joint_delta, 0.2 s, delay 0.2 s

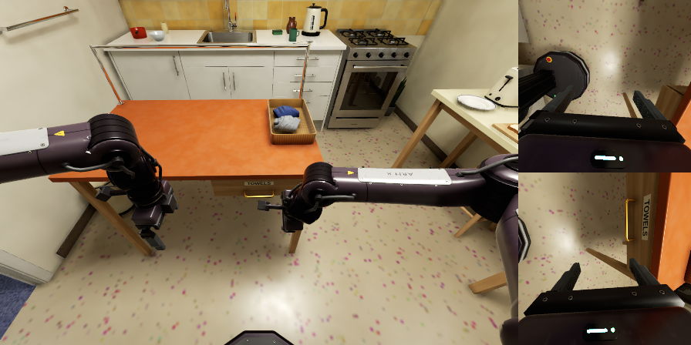R joints 86 36 -106 111 -58 -35 65, 504 -83 840, 48 9 -87, 87 2 48, 92. L joints 116 57 -120 120 -76 8 60, 412 247 922, 0 0 -100, 100 0 0, 110. Torso joints 699. Base. Head 0 46. Camera 136 1 1411, 69 0 -72, 0 -100 0

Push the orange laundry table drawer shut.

R557549536549366640558512 L495501504500499497499500 T501 B500500500
